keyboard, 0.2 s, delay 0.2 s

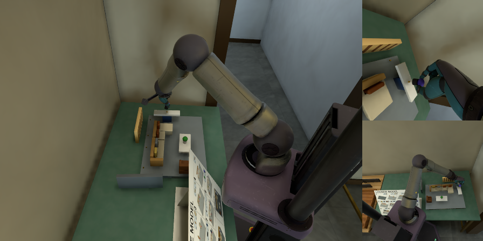R -41 752 934, 35 92 18, -45 0 89, 9, tips 16 31 124, 18 64 125, 6 45 63, -10 42 56, -22 42 51. Base. Camera 889, 3 68 73, 100 -4 0

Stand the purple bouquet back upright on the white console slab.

> a1 f4 i2 q1 l4 x9
